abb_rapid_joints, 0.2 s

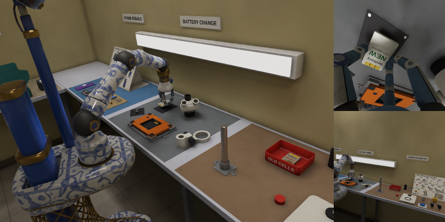R joints -39 52 5 64 -4 64 114, 503 395 40, 0 0 -100, 35 -94 0, 30, tips 0 -57 146, 5 3 146, -5 3 146. Torso joints 467. Base. Camera 191 -1007 715, 19 87 -45, 96 -27 -12
MoveAbsJ [-39.0,52.3,5.0,64.4,-4.1,63.5,113.6], vmax, fine, tool0;
g_MoveTo 30.0;
Set_thumb [0.0,-56.9,146.4];
Set_index [4.9,3.2,146.2];
Set_middle [-5.3,3.2,146.4];
Set_torso [466.7];
Set_base [0.0,0.0,0.0];

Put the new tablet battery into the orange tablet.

MoveAbsJ [-39.0,52.3,5.0,64.1,-4.1,63.9,113.5], vmax, fine, tool0;
g_MoveTo 35.7;
Set_thumb [0.0,-30.8,143.4];
Set_index [-20.1,-11.3,125.4];
Set_middle [19.7,-11.2,125.5];
Set_base [0.0,-0.1,0.0];
